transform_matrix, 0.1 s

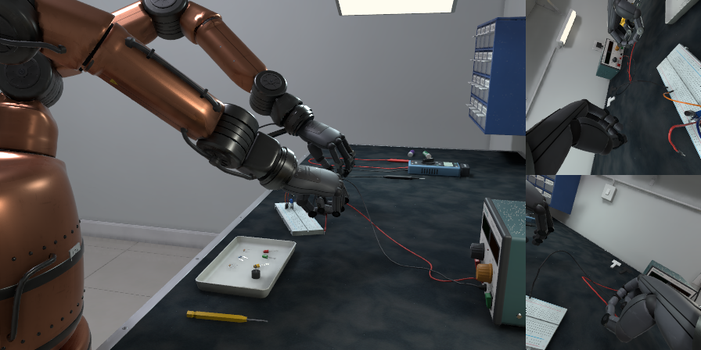R 678 50 54, 14 44 -89, 97 13 22, 0, tips 15 33 90, 16 43 91, 6 37 55, -8 35 49. L 665 243 74, 38 19 -91, -81 55 -22, 4, tips 13 -31 104, 18 -48 105, 3 -48 105, -11 -48 102. Camera 789 -686 301, -28 93 -24, 96 28 -1
right matrix: -0.214 0.967 0.138 0.678 0.887 0.134 0.441 0.050 0.408 0.217 -0.887 0.054; gripper: 0.000; thumb: 0.015 0.033 0.090; index: 0.016 0.043 0.091; middle: 0.006 0.037 0.055; ring: -0.008 0.035 0.049
left matrix: -0.455 -0.807 0.376 0.665 -0.816 0.547 0.185 0.243 -0.355 -0.222 -0.908 0.074; gripper: 0.004; thumb: 0.013 -0.031 0.104; index: 0.018 -0.048 0.105; middle: 0.003 -0.048 0.105; ring: -0.011 -0.048 0.102

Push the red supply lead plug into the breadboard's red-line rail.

right matrix: -0.157 0.968 0.195 0.668 0.835 0.025 0.549 0.058 0.527 0.249 -0.813 0.063; thumb: 0.015 0.039 0.087; index: 0.017 0.037 0.088; middle: 0.006 0.038 0.054; ring: -0.008 0.035 0.048
left matrix: -0.459 -0.802 0.383 0.665 -0.813 0.553 0.185 0.243 -0.360 -0.226 -0.905 0.075; gripper: 0.005; thumb: 0.013 -0.030 0.104; ring: -0.011 -0.049 0.102
